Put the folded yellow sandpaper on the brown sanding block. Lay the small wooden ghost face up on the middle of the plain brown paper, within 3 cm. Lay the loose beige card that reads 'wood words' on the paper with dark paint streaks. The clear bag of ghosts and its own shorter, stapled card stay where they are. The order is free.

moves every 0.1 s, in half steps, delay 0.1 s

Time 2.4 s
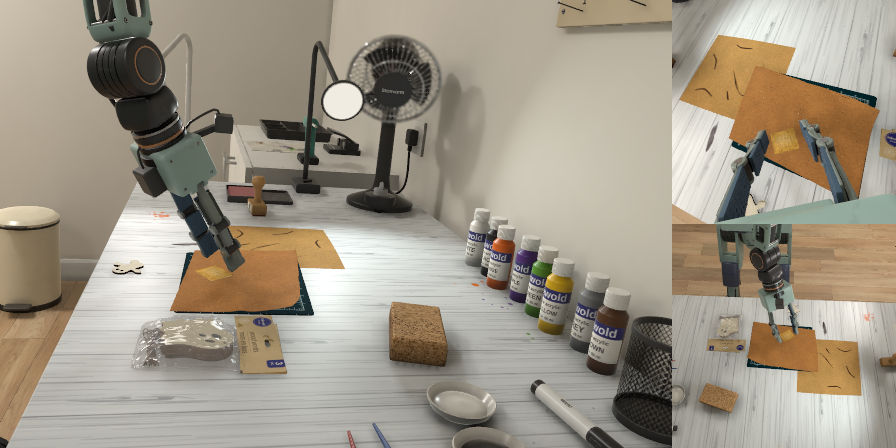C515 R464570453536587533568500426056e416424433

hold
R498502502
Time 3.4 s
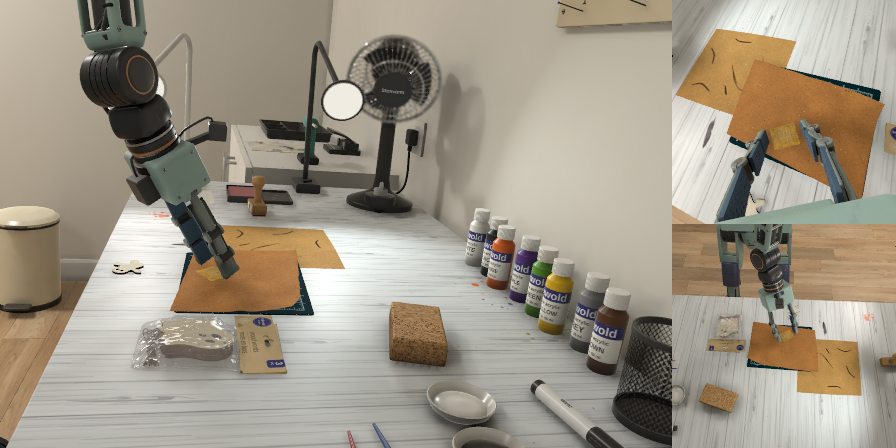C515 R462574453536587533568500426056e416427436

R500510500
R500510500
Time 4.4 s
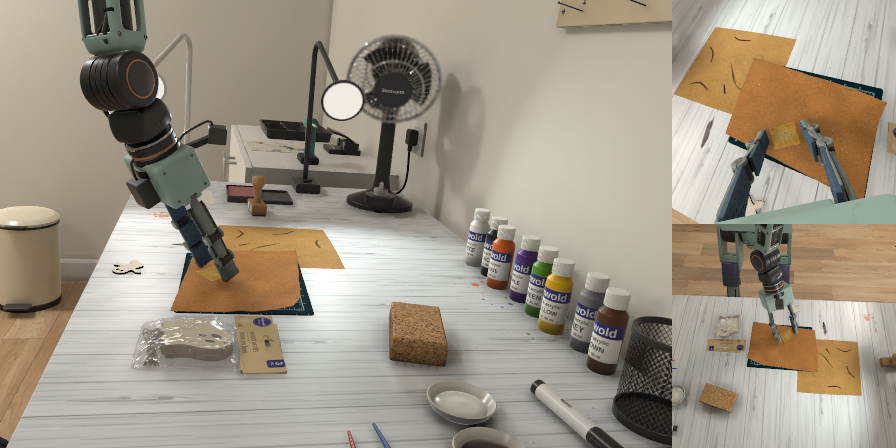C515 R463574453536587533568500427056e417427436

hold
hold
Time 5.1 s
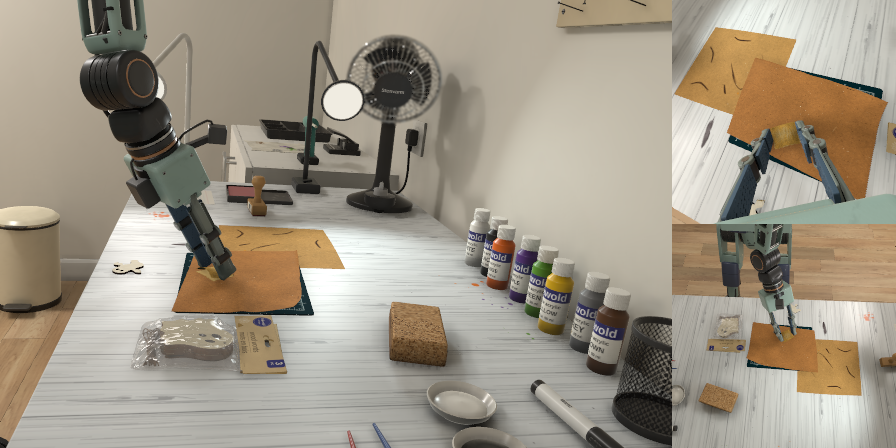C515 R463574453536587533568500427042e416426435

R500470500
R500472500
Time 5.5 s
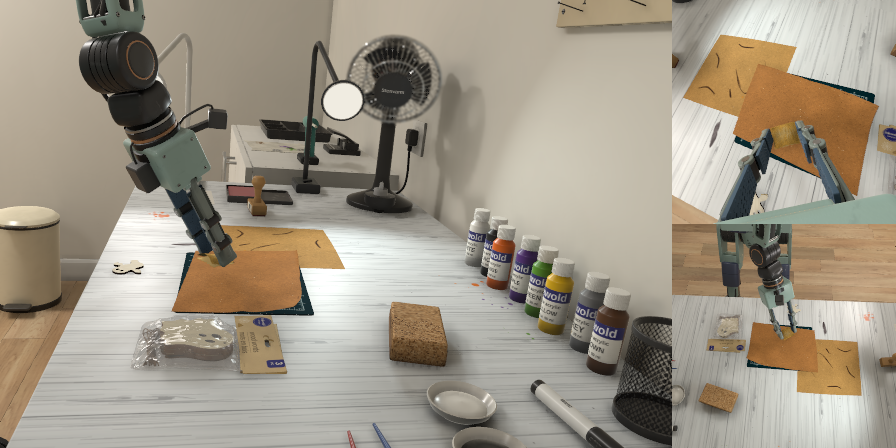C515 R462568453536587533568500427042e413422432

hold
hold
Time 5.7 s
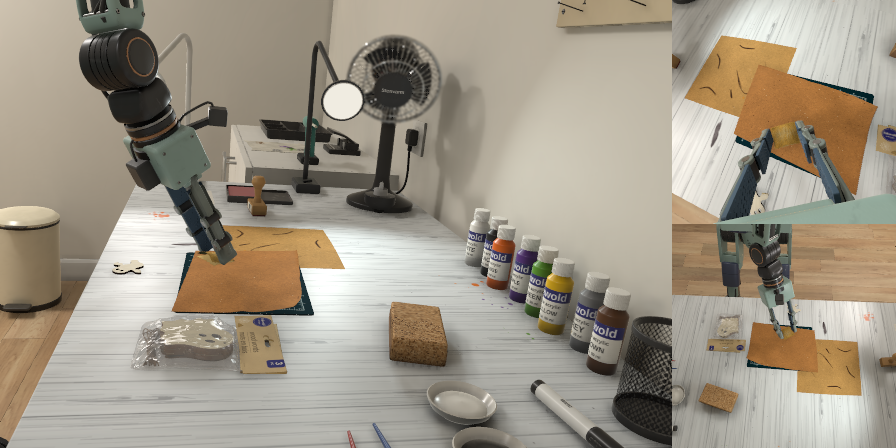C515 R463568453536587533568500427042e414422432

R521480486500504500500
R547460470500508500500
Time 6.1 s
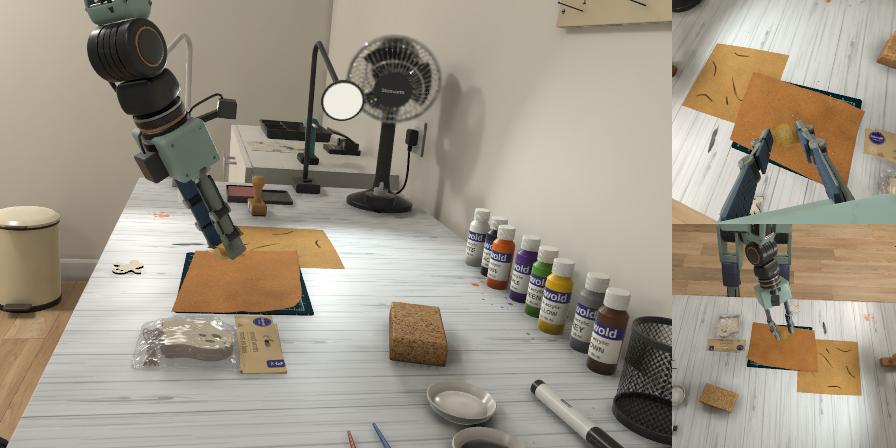C515 R469563449537587532565500424042e414418423

R593472446502516496500
R595478442502516496500
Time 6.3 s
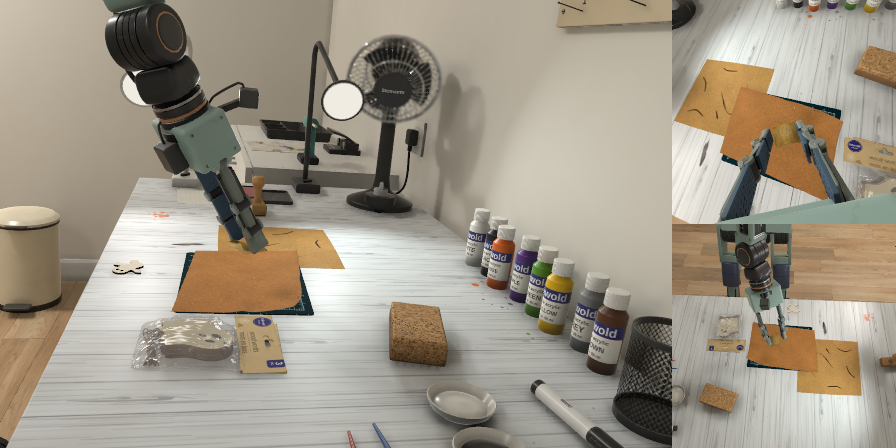C515 R482559442541586530559500419042e417418416

R595484440502516496500
R595490442502518496500
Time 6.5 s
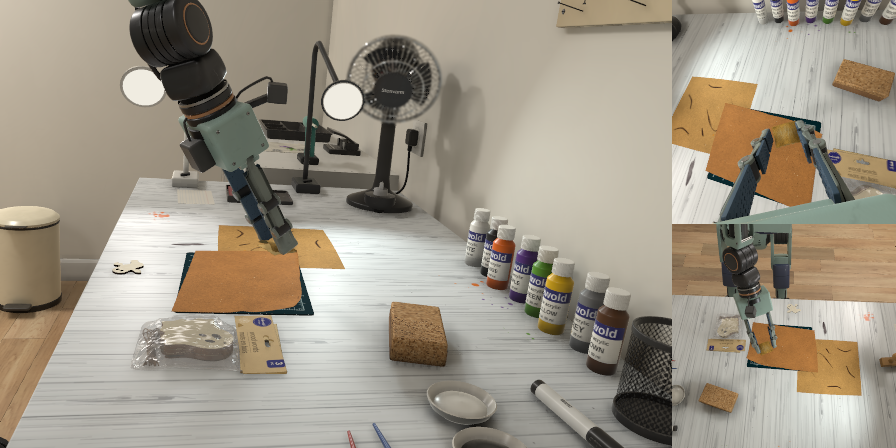C515 R492557435544585528554500416042e421419410

R595496442502518496500
R595500442502516496500
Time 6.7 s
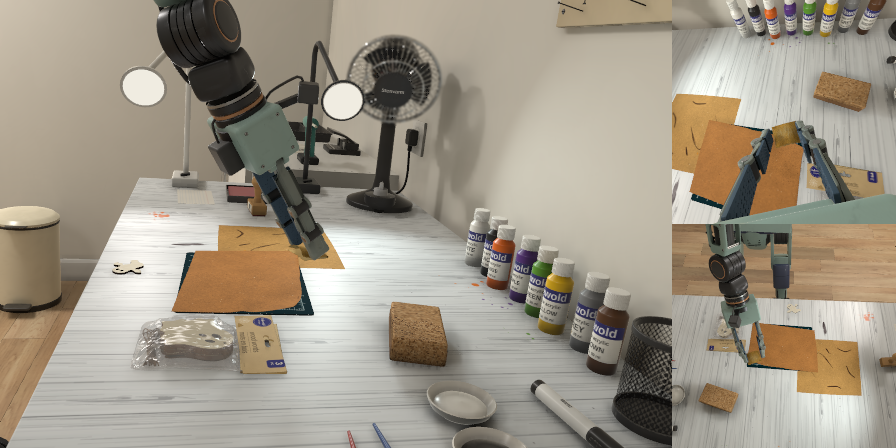C515 R500557430546585526549500413042e425421404

R595506440502516496500e544536433
R593510442500516496500e544544425
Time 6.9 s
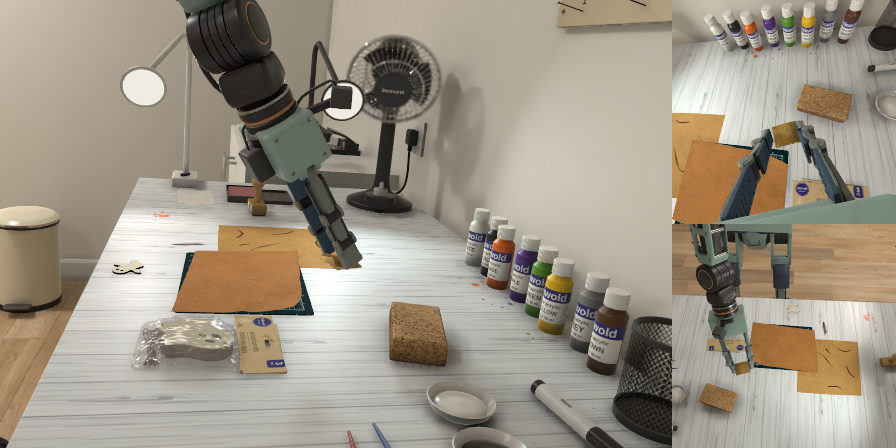C515 R511557424548584524544500410042e430425396

R587520447500514496500e543554417
R578526454502510496500e541564413
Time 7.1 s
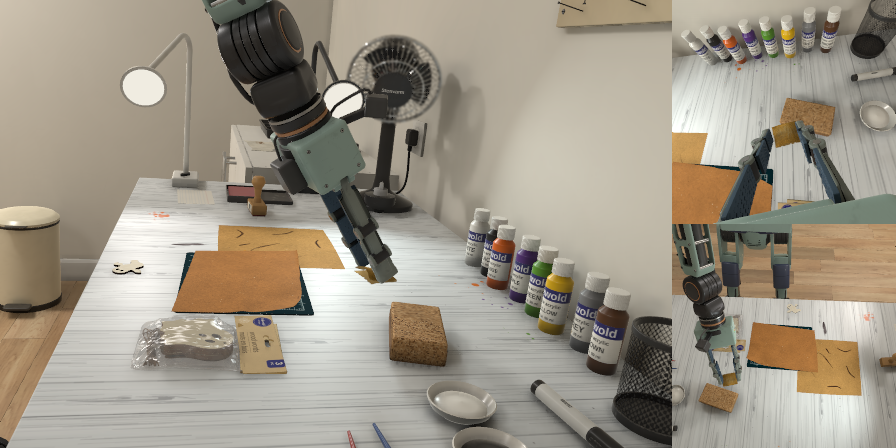C515 R521559418551584521539500408042e435431386

R555530466502506498500e531556440
R532530481
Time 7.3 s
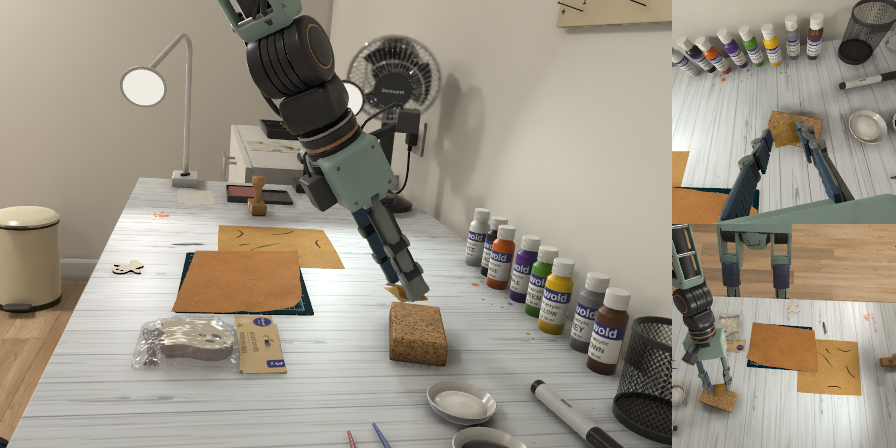C515 R529562413552583520535500406042e439438377

R514520495
hold
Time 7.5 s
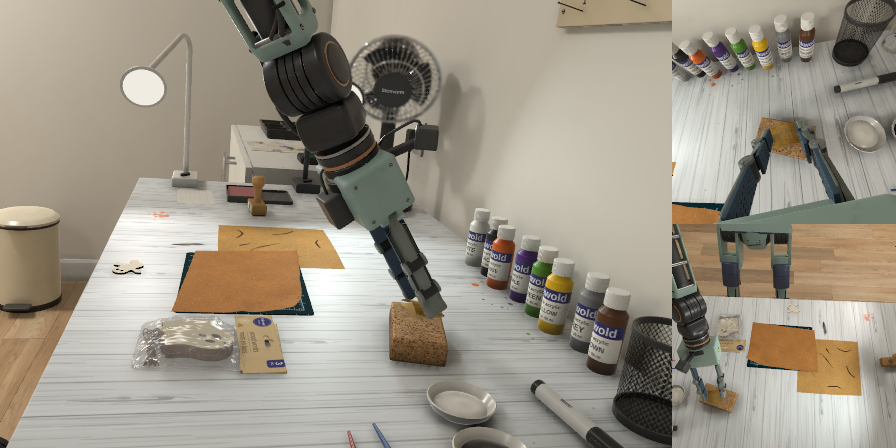C515 R531565411552583520535500406042e440441376

hold
R500498502
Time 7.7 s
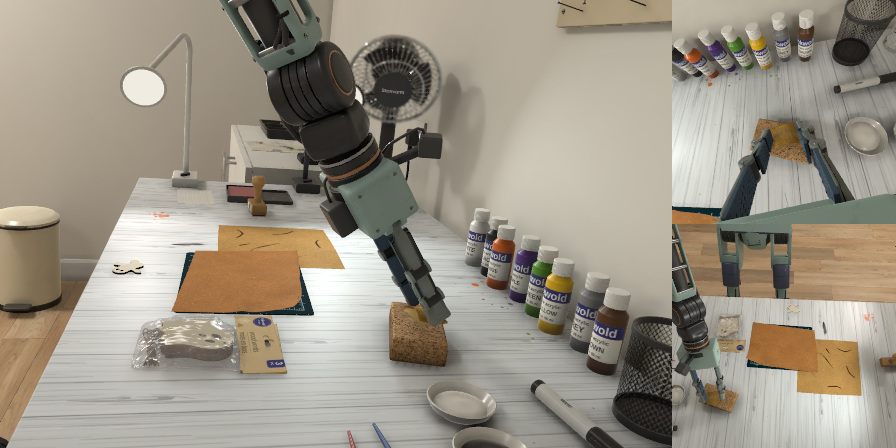C515 R531566411552583520535500406042e440441377

hold
hold
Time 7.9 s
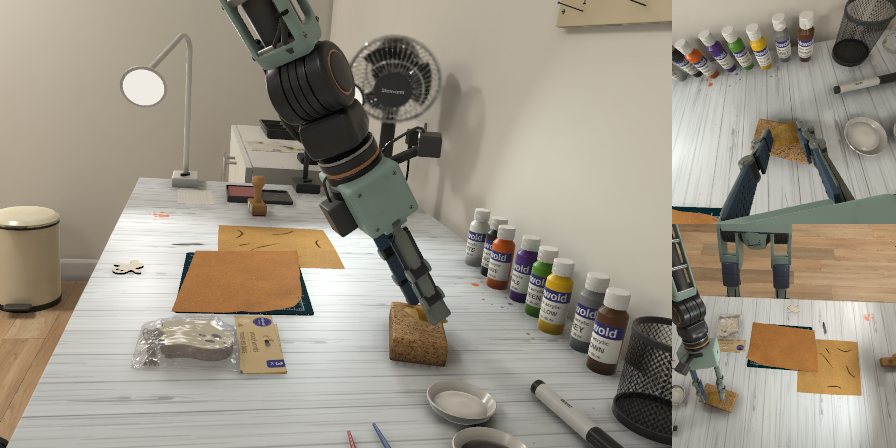C515 R531565411552583520535500406042e440441377

R498500502
R498500504
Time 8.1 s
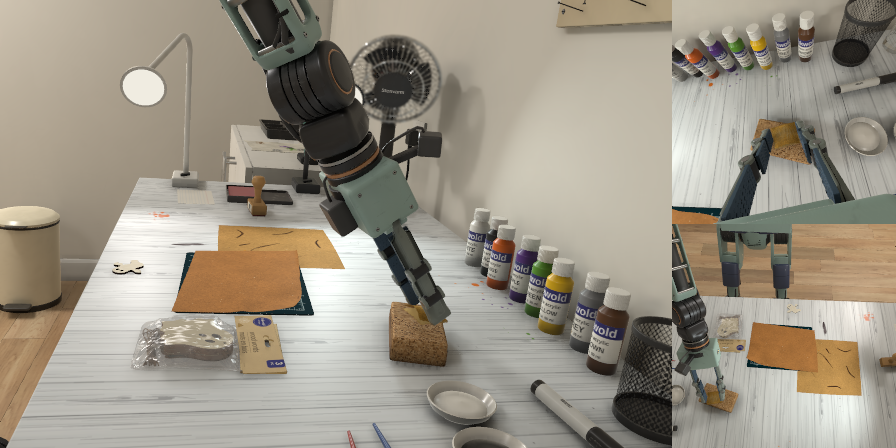C515 R531565411552583520535500406042e440441377

R496500506
R496502504
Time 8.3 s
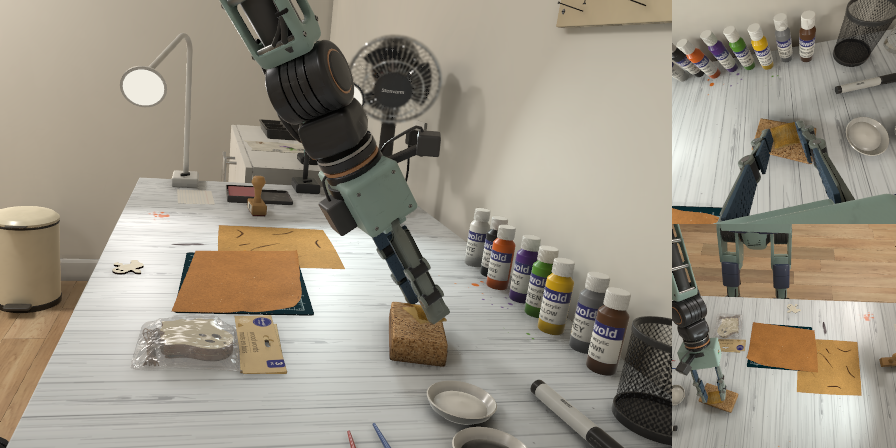C515 R531565412552583520535500406042e440440379

R498506502
R498510500
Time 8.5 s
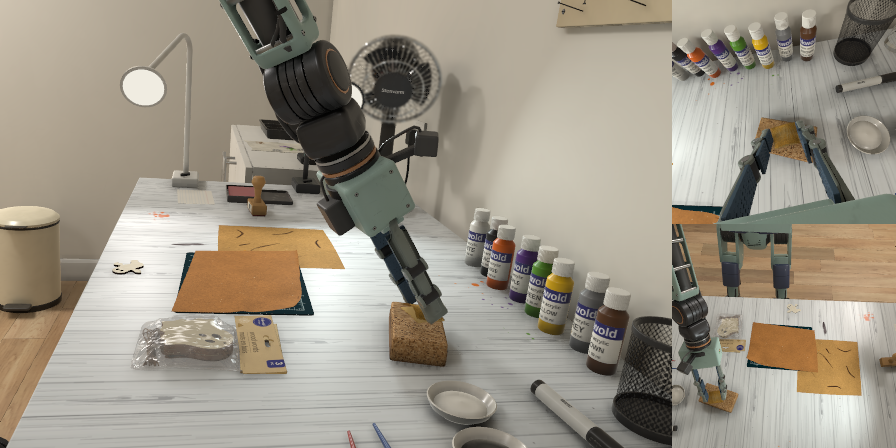C515 R531566412552583520535500406042e440440381

R500512500
R500510502
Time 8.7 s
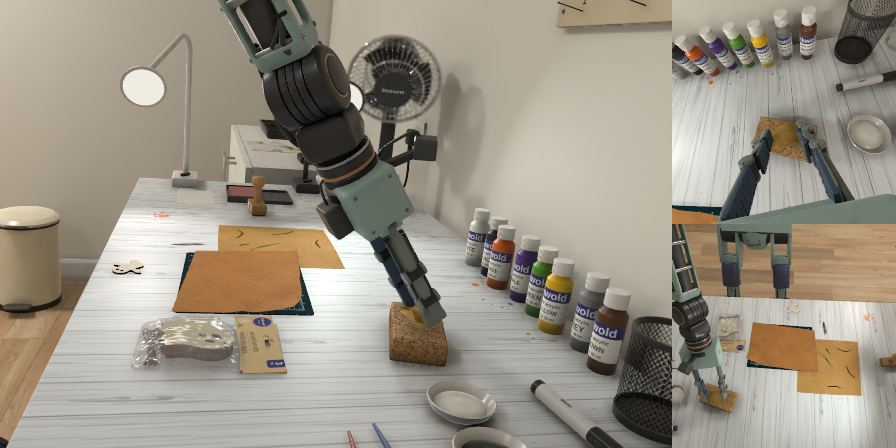C515 R530567412552583520535500406042e441440383

R500510498
R500508500e504500528
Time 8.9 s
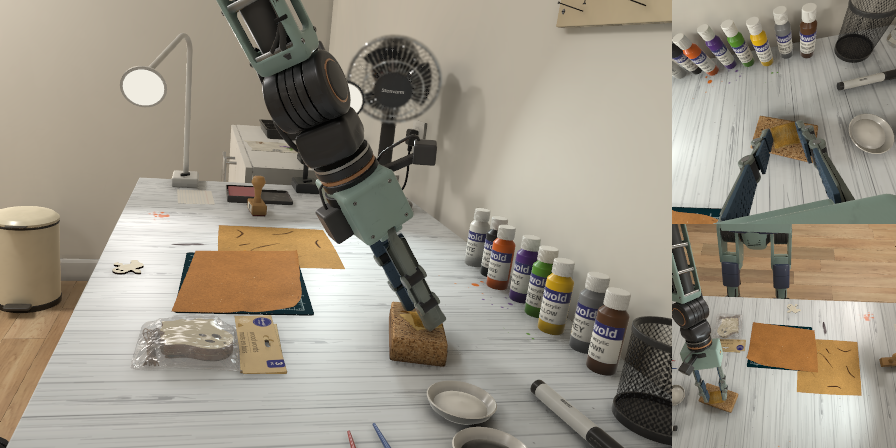C515 R531568412552583520535500406042e441440385

R500500500e500500498
Re499502484
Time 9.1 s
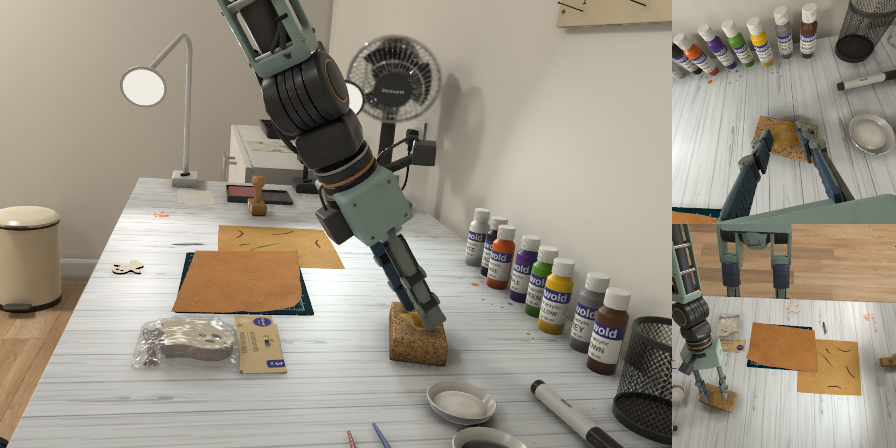C515 R530568412552583520535500406042e441440386

hold
hold
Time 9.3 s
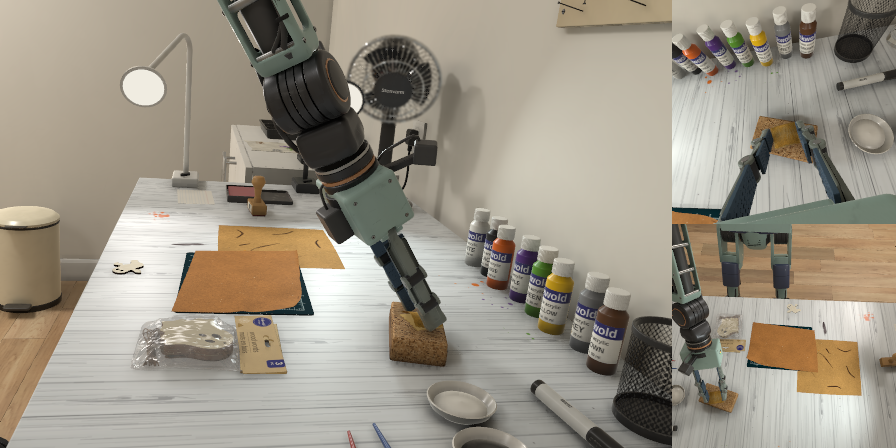C515 R531568412552583520535500406042e441440385

hold
hold
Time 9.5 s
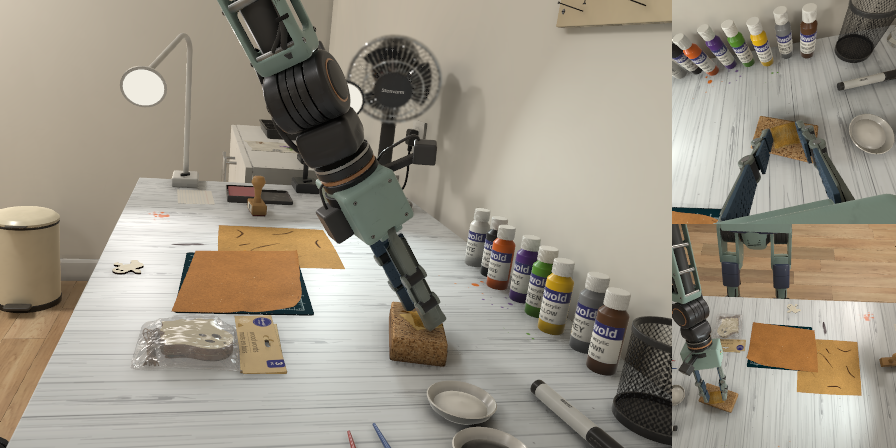C515 R531568412552583520535500406042e441440385

R500498500
R500498500500500500516
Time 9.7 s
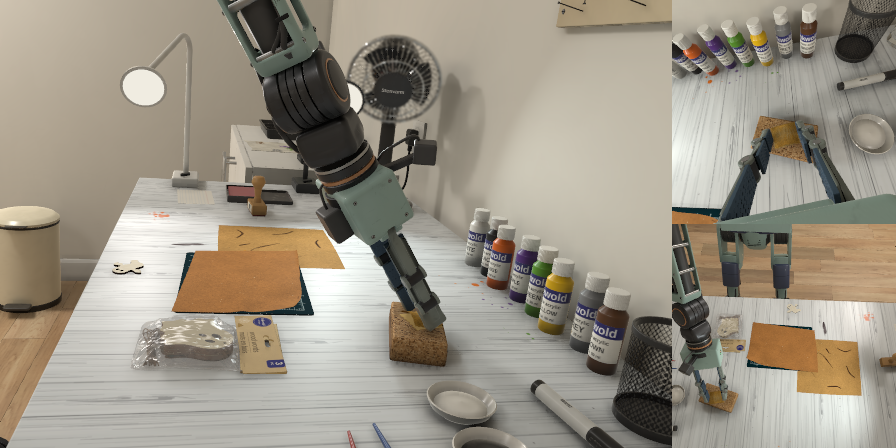C515 R531568412552583520535500406042e441440384

R500498500
hold
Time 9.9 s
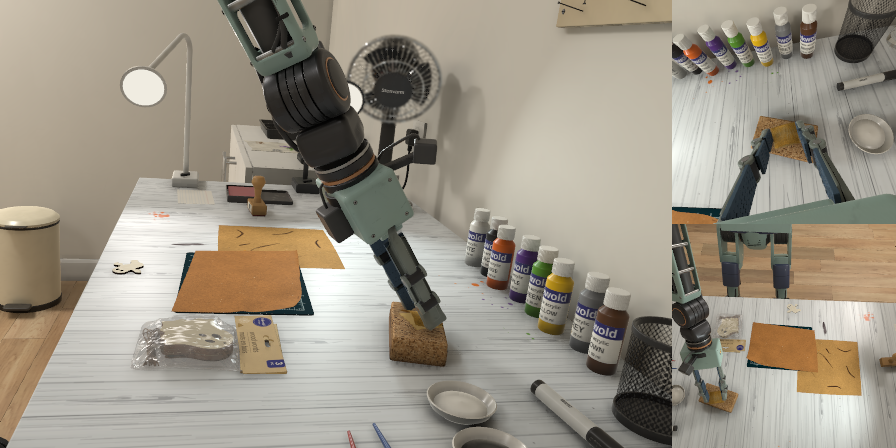C515 R530568412552583520535500406050e441440384

hold
R500498500
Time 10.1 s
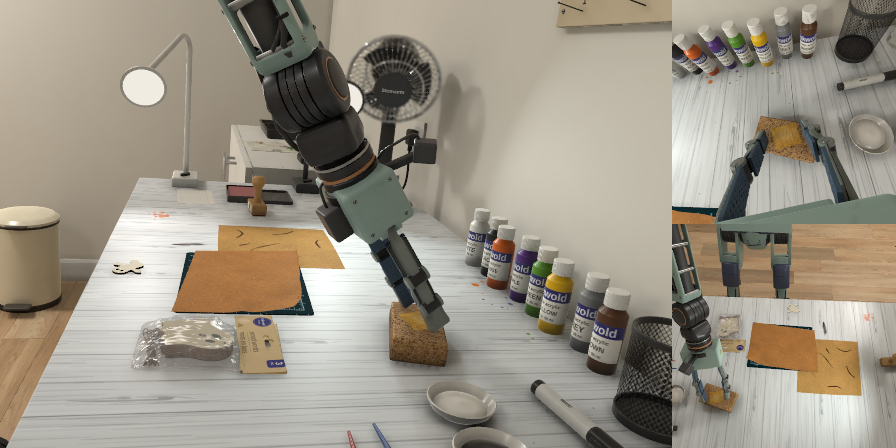C515 R530567412552583520535500406058e441440384

R500486500
R498476498
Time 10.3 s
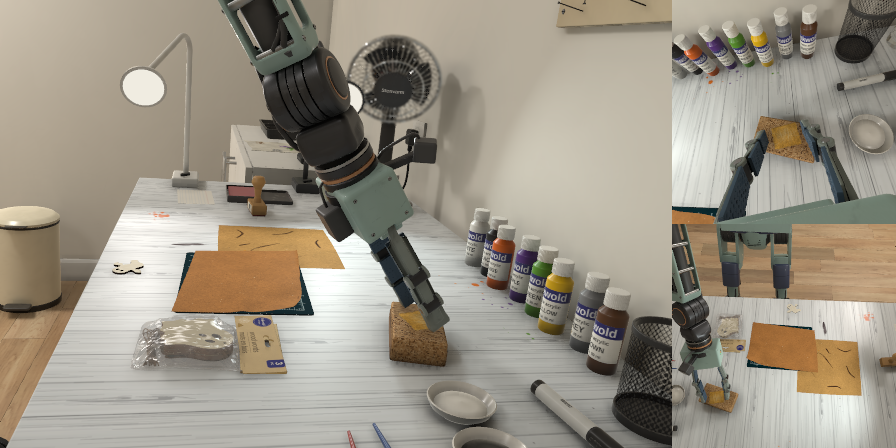C515 R530566412552583520535500406058e440440382

R500480498
hold
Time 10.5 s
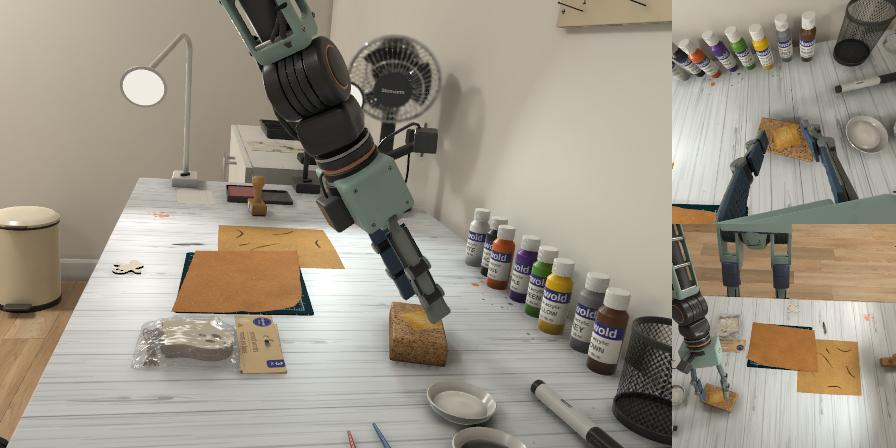C515 R530564412552583520535500406058e439439378

hold
hold
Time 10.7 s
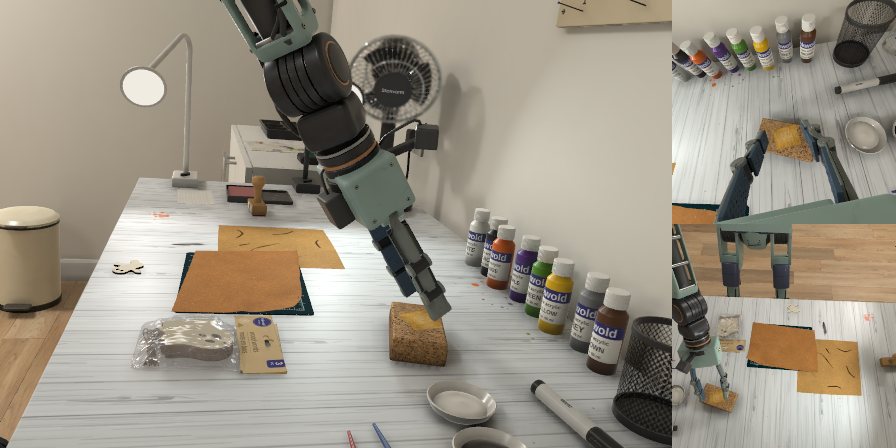C515 R531564412552583520535500406058e439439377

R496482500498510504500
R490462499497522508500
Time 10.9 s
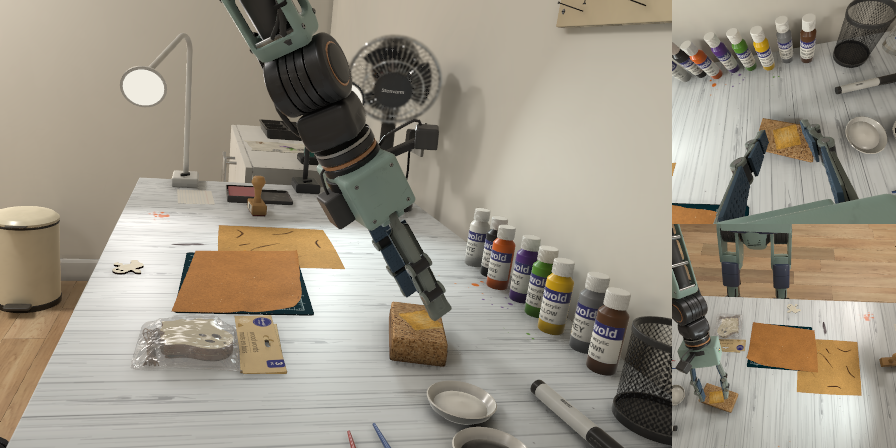C515 R530562412552584518532500405058e439438377

R482458502499528510500
R476466502499532510500
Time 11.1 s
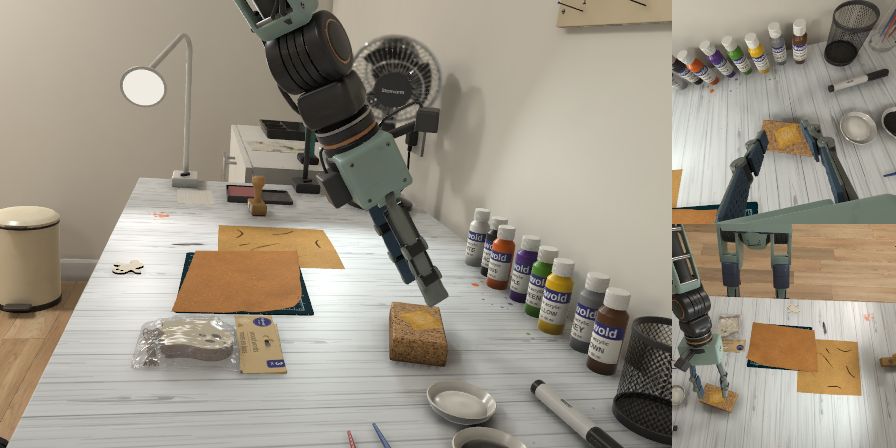C515 R528557412550586510519501402058e436435378

R472472504499536512500
R467474505499536512500
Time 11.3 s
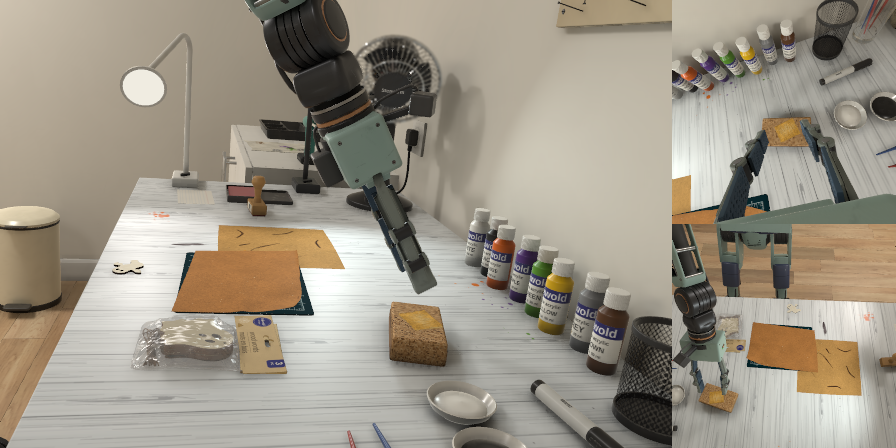C515 R525554413548588505508501400058e434431382

R463480505499536510500
R461484505499536510500
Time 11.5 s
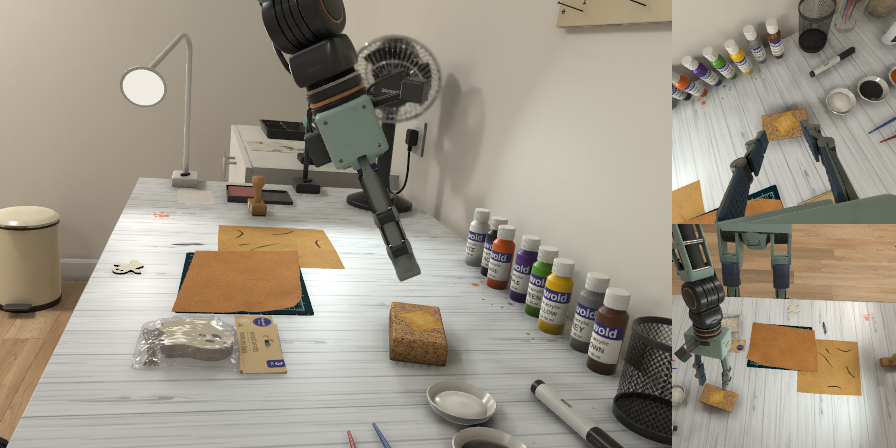C515 R521552413545589498494501400058e433428386

R459488507501534510500
R457492504501536508500
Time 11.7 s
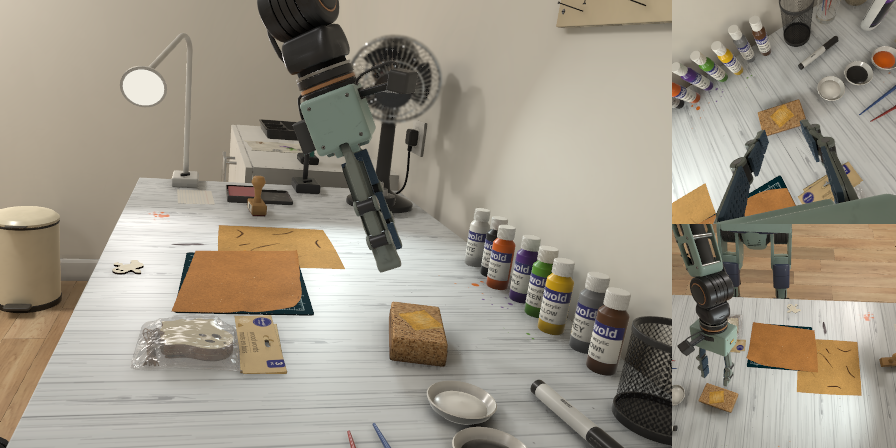C515 R516550414540591491478501403058e431426388

R458494502501536506500
R457498506502536504500
